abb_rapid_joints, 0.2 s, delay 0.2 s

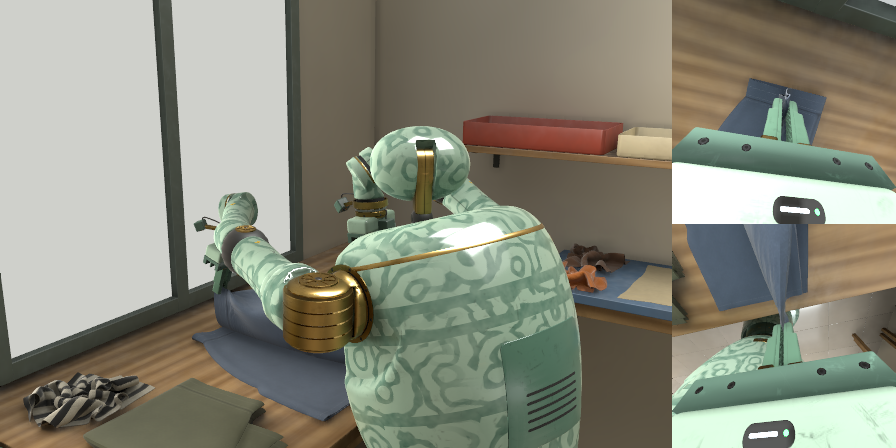R joints 123 24 -72 125 164 -127 134, 364 -69 232, -7 -3 -100, 30 -95 1, 2. L joints 112 -6 -90 28 105 -96 82, 767 64 121, 31 10 -95, 30 -95 0, 8. Torso joints 137. Base. Camera -666 845 685, 76 -60 -25, -62 -78 -1
T_ROB_R: MoveAbsJ [123.1,23.8,-72.1,124.5,163.6,-127.4,133.8], vmax, fine, tool0;
T_ROB_R: g_MoveTo 2.4;
T_ROB_L: MoveAbsJ [112.1,-6.3,-89.7,27.6,105.3,-96.2,81.7], vmax, fine, tool0;
T_ROB_L: g_MoveTo 7.8;
Set_torso [137.4];
Set_base [0.0,0.0,0.0];

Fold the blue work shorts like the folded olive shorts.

T_ROB_R: MoveAbsJ [123.1,23.8,-72.1,124.5,163.6,-127.3,133.7], vmax, fine, tool0;
T_ROB_R: g_MoveTo 1.1;
T_ROB_L: MoveAbsJ [112.1,-6.4,-89.7,27.4,105.3,-96.3,81.7], vmax, fine, tool0;
T_ROB_L: g_MoveTo 4.0;
Set_base [24.0,-73.0,0.1];
